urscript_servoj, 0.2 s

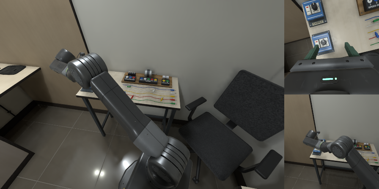R joints -78 63 36 -26 73 78, 361 700 141, 44 5 -90, 11 -99 0, 88. Torso joints 406. Camera -97 39 650, 64 30 -71, 43 -90 0
servoj([-1.3656, 1.1073, 0.6316, -0.4577, 1.2805, 1.3587])
rq_move(52)
set_torso([0.406])

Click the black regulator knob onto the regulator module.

halt
